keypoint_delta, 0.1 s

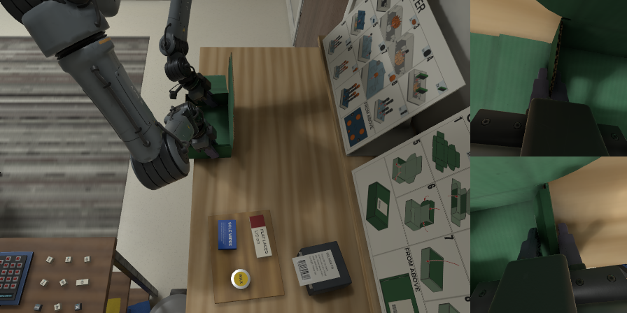R -59 1015 623, 37 93 -1, 5 -3 -100, 28. L -68 1029 845, 54 84 2, 3 0 -100, 7. Base. Camera 1831, 1 86 51, 100 -1 0

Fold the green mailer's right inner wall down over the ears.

R485511494535484473533483512 L498506500502499506502500493 B500500500
